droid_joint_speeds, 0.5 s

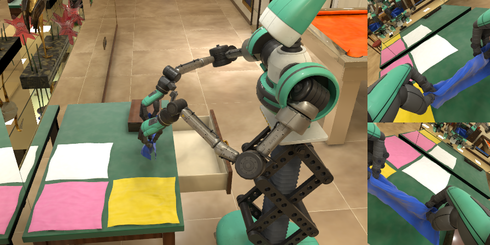R joints 53 51 -58 104 49 -61 46, 537 -152 943, -3 18 -98, 99 12 -1, 0, tips 12 52 120, 23 57 126, 3 62 125, -13 53 122, -27 55 110. L joints 39 15 -39 98 22 -79 39, 540 8 951, -2 -21 -98, -99 13 -1, 2, tips 14 -39 122, 22 -50 125, 4 -61 122, -12 -48 120, -27 -49 109. Torso joints 316. Base. Camera 530 1249 1806, -8 -84 -53, -100 9 0

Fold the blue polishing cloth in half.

[0.01, 0.02, 0.02, 0.03, 0.02, -0.03, 0.00, 1.00, 0.000, 0.000, 0.000, 0.000, 0.000, 0.000, 0.000, 0.000, 0.000, 0.000, 0.000, 0.000, 0.000, 0.000, 0.000, 0.01, 0.00, 0.00, 0.02, 0.00, -0.04, 0.00, 1.00, 0.000, 0.000, 0.000, 0.000, 0.000, 0.000, 0.000, 0.000, 0.000, 0.000, 0.000, 0.000, 0.000, 0.000, 0.000, 0.000, 0.000, 0.000, 0.000]
